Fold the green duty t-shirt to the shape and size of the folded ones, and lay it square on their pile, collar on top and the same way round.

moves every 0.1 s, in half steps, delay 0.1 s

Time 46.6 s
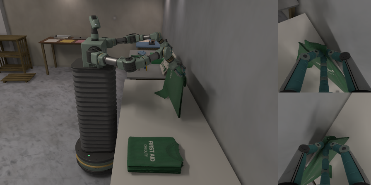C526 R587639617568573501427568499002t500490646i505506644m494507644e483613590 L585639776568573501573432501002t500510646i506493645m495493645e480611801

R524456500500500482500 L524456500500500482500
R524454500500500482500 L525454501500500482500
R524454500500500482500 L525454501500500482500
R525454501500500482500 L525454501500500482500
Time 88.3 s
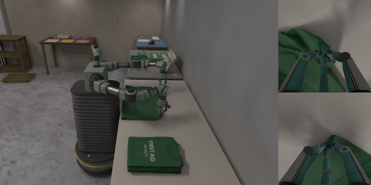C526 R551732619500600500400500499003t500497647i506510645m494511646e485677593 L564721745504600500600496501002t500509646i506493645m495493644e495669769

R494484500 L493472504499500499500
L493478504
R496492501
hold
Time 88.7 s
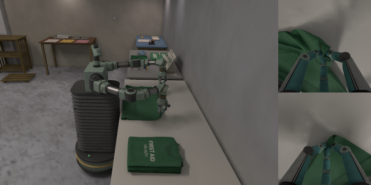C526 R551730619500600501400500499003t500497647i506511646m494512646e485676593 L563717745505600499600495501002t500509646i506493645m495493644e494668770

L496496501
hold
L496496501501500499500
hold
hold
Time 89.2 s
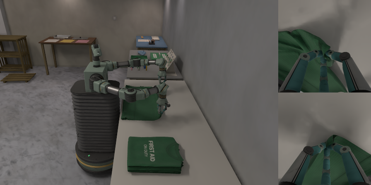C526 R551730619500600501400500499003t500497647i506511646m494512646e485675593 L563716745505600500600495501002t500509646i506493645m495493644e494667770

hold
R497494500 L497494503
R496492501 L496488504
R496488501 L494480505499500499500
R494486500 L491474508500500497500
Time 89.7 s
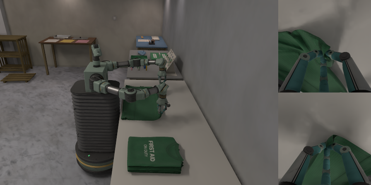C526 R551730619500600501400500499003t500497647i506511646m494512646e485675593 L563715746505600500600495501002t500509646i506493645m495493644e494667771

R493482501 L489466512499500496500
R490480501 L488462513
R489478502 L485460513499500496500
R489476502 L484460512
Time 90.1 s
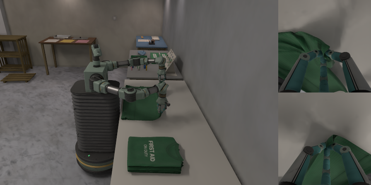C526 R550727619500600500400500499003t500497647i506511646m494512646e484674592 L562711747507600500600493501002t500509646i506493645m495493644e493664774

R487476501 L481462512500500497500
R487478501 L480462510
R483478502 L475462508
R480478502 L473464508
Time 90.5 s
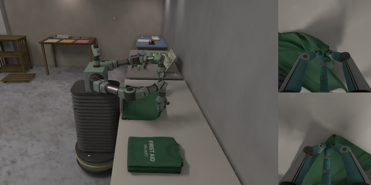C526 R549724619500600500400500499003t500497647i506511646m494512646e483672590 L560705748509600500600491501002t500509646i506493645m495493645e491661778

R479478500 L473468508
R480480502 L474472507
R483484502 L477478504
R487488501 L481484503
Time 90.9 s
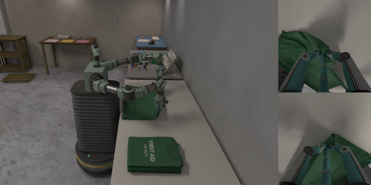C526 R546721619500600501400500499003t500497647i506511646m494512646e482670588 L556700749509600500600491501002t500509646i506493645m495493645e489658782

R492492500
L493492501
hold
hold
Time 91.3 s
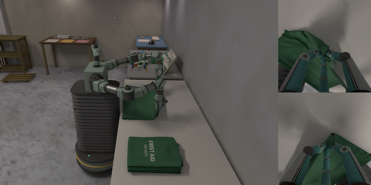C526 R545720619500600500400500499003t500497647i506511646m494512646e481670588 L554699750509600500600491501002t500509646i506493645m495493645e489658783

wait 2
L496496501
R496494501 L494492500
R493492501 L490484495
R490488501 L486476494
R489486499 L482468489
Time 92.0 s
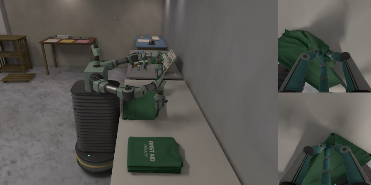C526 R544720619500600500400500499003t500497647i506511646m494512646e481669587 L554698749509600500600491501002t500509646i506493645m495493645e489657783

R486482499 L477464486
R484482501 L473462484
R482484500 L470466487
R482486500 L467474490
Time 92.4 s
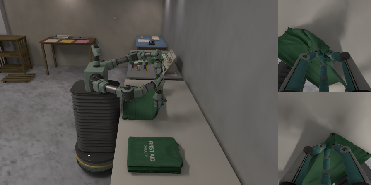C526 R543718619500600500400500499003t500497647i506511646m494512646e480668586 L551693747509600500600491501002t500509646i506493645m495493645e487653783

R480490502 L465484494
R480494502 L463494498
R477496502500500497500 L460504501
R477498502 L457510503
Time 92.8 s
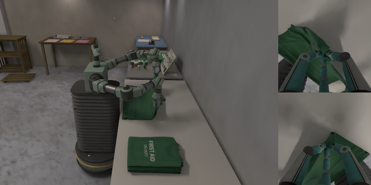C526 R540717619500600500400500499003t500497647i506511646m494512646e478667584 L546690746509600500600491501002t500509646i506493645m495493645e485651787

R477500502499500496500 L454516503
R476502500 L454520503
R477502502500500497500 L454522503
R477502502500500497500 L457524503
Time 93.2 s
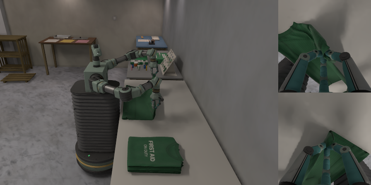C526 R536717619502600500400502499003t500497647i506511646m494512646e476668580 L539693746509600500600491501002t500509646i506493645m495493645e483653793

R477504502 L457524503
R477504502500500497500 L460524503
R479506500 L460524503
R479506500 L460524503
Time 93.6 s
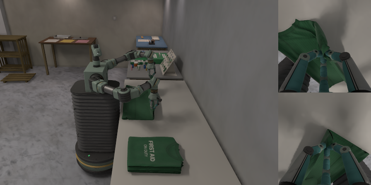C526 R533718619504600500400504499003t500497647i506511646m494512646e473669578 L533698746509600500600491501002t500509646i506493645m495493645e480655797

R480508502500500497500 L462524502
R480510502 L463526504
R480512502 L463528504
R480512502 L463528504
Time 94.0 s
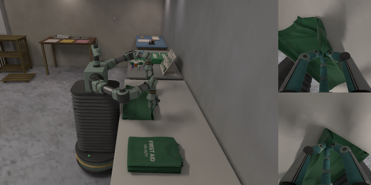C526 R530720619505600500400505499003t500497647i506511646m494512646e471670576 L527702746509600500600491501002t500509646i506493645m495493645e478657801

R480512502499500499500 L463528504
R480512502 L464528502
R480514502500500497500 L464530502
R480514502 L464530502
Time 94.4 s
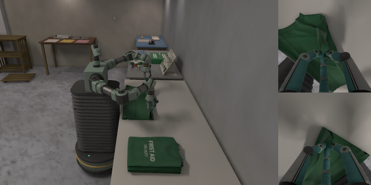C526 R528723619506600500400506499003t500497647i506511646m494512646e470671574 L521707746509600500600491501002t500509646i506493645m495493645e476660804

R480514502 L464530502
R482512500 L464528502
R480512502500500497500 L464528502
R480512502 L464530502
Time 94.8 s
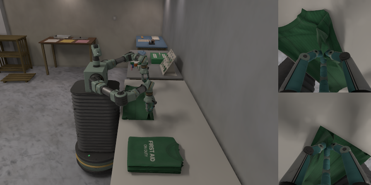C526 R525725619506600500400506499003t500497647i506511646m494512646e468673572 L516712747509600500600491501002t500509646i506493645m495493645e475663807

R479512500 L464530502
R479514500 L464530502
R480514502 L464528502
R480514502 L464530502
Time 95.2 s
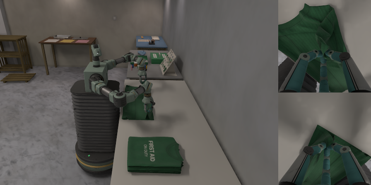C526 R522728619508600501400508499003t500497647i506511646m494512646e466675570 L511717747509600500600491501002t500509646i506493645m495493645e473665810

R480512502499500499500 L464530502
R479514500 L464530502
R479514500 L466530501
R480514502 L466530501
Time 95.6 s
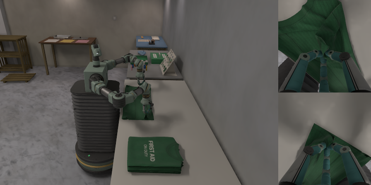C526 R519730619508600500400508499003t500497647i506511646m494512646e464676569 L505722747509600500600491501002t500509646i506493645m495493645e472668812

R480512502 L469526501
R483510502 L473524503
R486508502501500499500 L479518503
R489506502 L483514502
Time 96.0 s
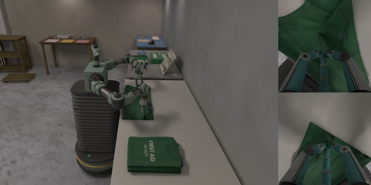C526 R516733619508600500400508499003t500497647i506511646m494512646e463677568 L501727747509600500600491501002t500509646i506493645m495493645e470671813

hold
hold
R497498500
hold
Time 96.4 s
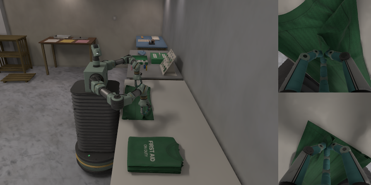C526 R515734619509600501400509499003t500497647i506511646m494512646e462677567 L499729747509600500600491501002t500509646i506493645m495493645e470672813

L497498500
hold
hold
hold
R499496499 L500498500
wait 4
R497500500499500499500 L494500500
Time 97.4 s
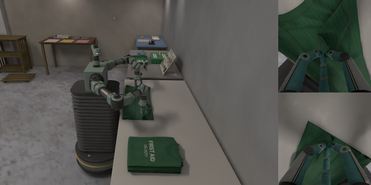C526 R515734619509600501400509499003t500497647i506511646m494512646e462677567 L499729747509600500600491501002t500509646i506493645m495493645e470672813

R496502501 L492502500500500497500
R493504501 L489508499
R490506501500500497500 L487510501500500497500
R487508501 L483514499500500497500
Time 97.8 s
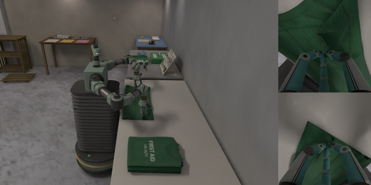C526 R515734619509600500400509499003t500497647i506511646m494512646e461678567 L498730747510600500600490501002t500509646i506493645m495493645e470673813

R484508501500500494500 L480516499500500494500
R484508501500500494500 L477516499
R483508502500500494500 L476516500500500494500
R483508502500500494500 L476516500499500496500
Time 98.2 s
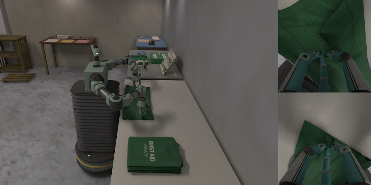C526 R513736619512599500401512499003t500497647i506511646m494512646e459679565 L495733746512599500599488501002t500509646i506493645m495493645e469674814

R483508502500500494500 L475514499500500494500
R482508500500500494500 L475514499500500494500
R482506500499500496500 L473512497500500494500
R484506501499500496500 L475510499499500496500
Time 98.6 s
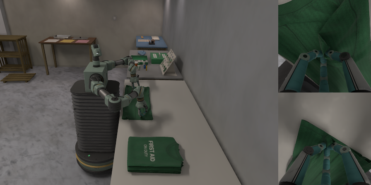C526 R510738619515599501401515499003t500497647i506511646m494512646e457680564 L492735746515599500599485501002t500509646i506493645m495493645e469676815

R484504501499500496500 L477508499499500496500
L480506499
R490500501500500497500 L483504499500500497500
hold
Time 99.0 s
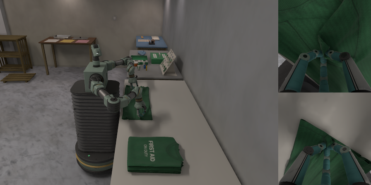C526 R509739619517599500401517499003t500497647i506511646m494512646e455681563 L489737746517599500599483501002t500509646i506493645m495493645e468677815

hold
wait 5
Lt500489493i500504500m500504500
Lt500515500i508500502m492499502
hold
